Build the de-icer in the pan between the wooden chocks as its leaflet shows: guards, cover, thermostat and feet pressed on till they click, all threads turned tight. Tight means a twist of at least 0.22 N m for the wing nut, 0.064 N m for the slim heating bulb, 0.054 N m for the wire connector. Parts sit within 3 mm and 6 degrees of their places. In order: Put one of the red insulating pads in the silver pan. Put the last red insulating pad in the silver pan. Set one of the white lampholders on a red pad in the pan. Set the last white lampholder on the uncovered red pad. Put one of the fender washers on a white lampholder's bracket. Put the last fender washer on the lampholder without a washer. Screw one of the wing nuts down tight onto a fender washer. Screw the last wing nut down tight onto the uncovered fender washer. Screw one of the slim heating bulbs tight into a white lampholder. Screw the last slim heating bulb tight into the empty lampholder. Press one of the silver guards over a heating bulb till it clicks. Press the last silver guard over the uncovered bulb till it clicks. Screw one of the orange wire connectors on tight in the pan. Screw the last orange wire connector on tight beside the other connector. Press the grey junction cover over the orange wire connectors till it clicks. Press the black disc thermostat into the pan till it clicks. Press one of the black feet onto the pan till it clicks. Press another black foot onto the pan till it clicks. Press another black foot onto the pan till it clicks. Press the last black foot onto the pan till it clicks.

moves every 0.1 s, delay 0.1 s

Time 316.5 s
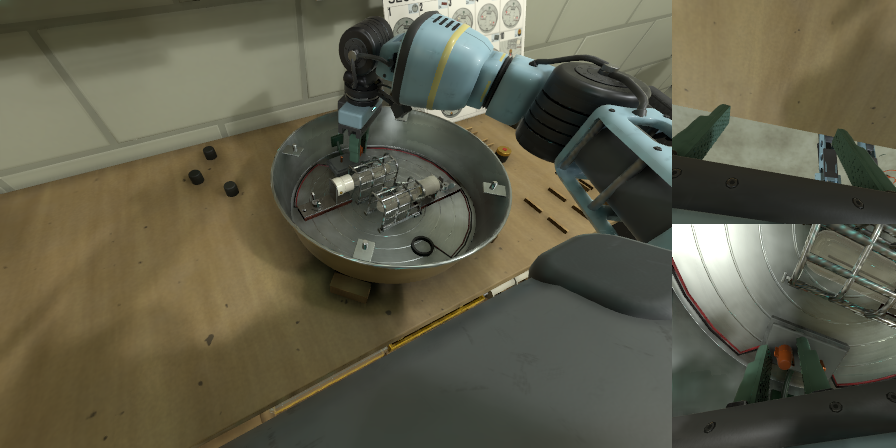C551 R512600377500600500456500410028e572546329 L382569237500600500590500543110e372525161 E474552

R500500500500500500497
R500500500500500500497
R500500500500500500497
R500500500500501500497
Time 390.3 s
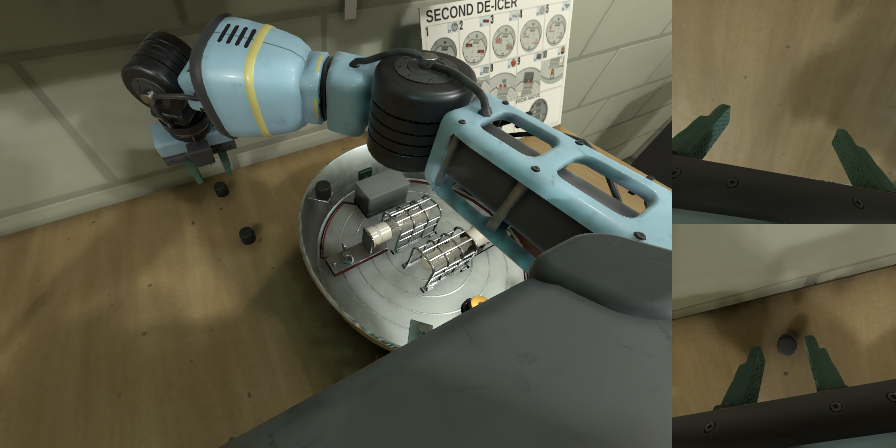C551 R440594354489597524590500543044e520540319 L382569237500600500590500543110e372525161 E474552

hold
R500510500
R500520501
R501522501
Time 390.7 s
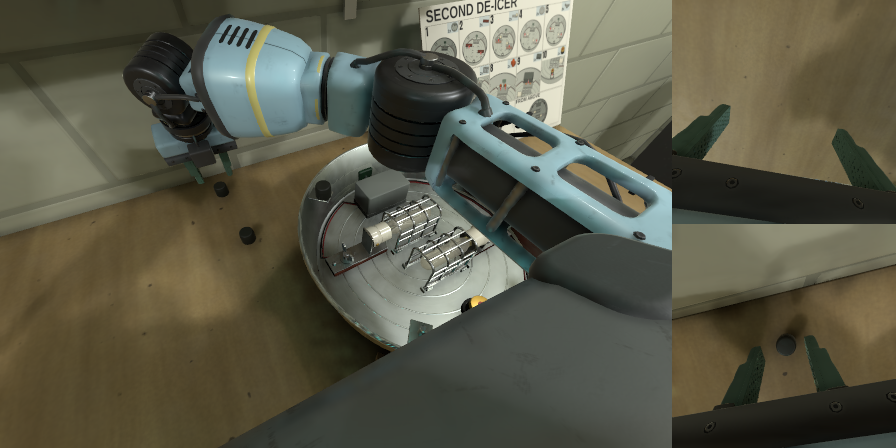C551 R440595354489597523590500543044e520541319 L382569237500600501590500543110e372525161 E474552

R500517500
R500512500
R500507500
R500504500
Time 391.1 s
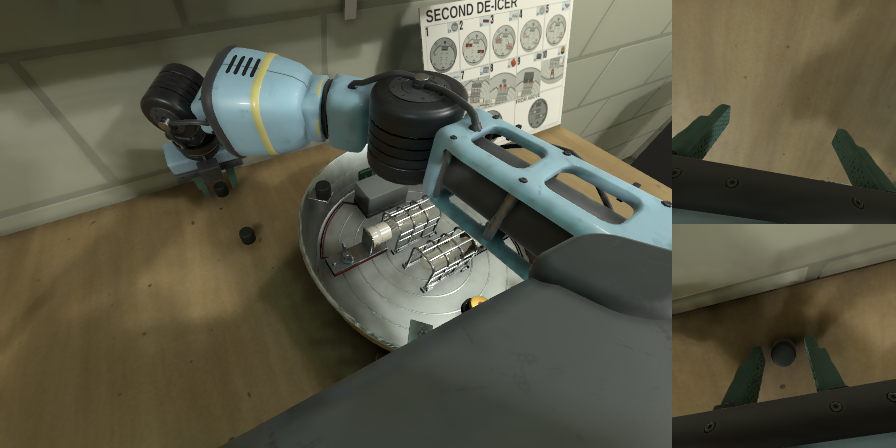C551 R440603354489597523590500543044e520545319 L382569237500600500590500543110e372525161 E474552

R500502500500500500460
R500501500500500500460
R500500500500500500462
hold
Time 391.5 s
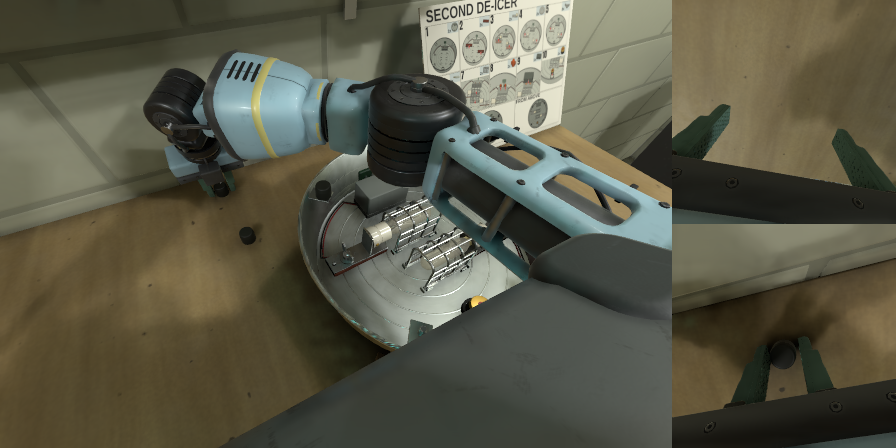C551 R440604354489597523590500543026e520545319 L382569237500600500590500543110e372525161 E474552

hold
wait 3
R507486491
R516472482500501500500
R526469473500503500500
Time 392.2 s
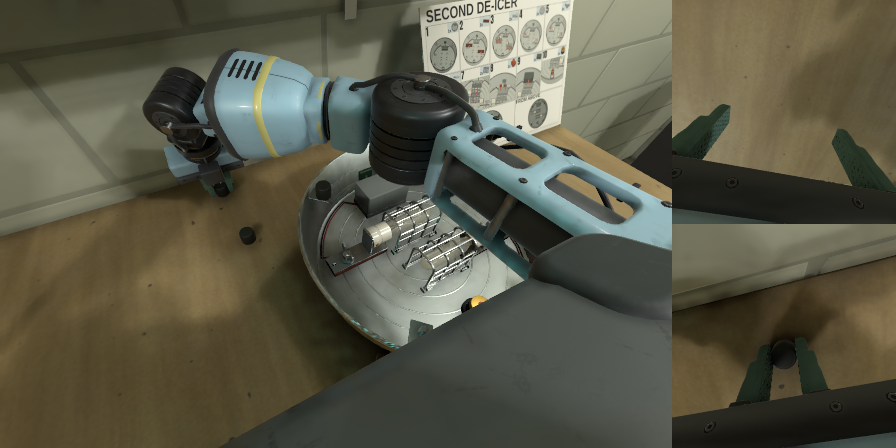C551 R441602353489597524590500543025e522544320 L382569237500600500590500543110e372525161 E474552

R533473465499505500500
R538474463499507500500
R540474464499508499500
R542474467499508499500
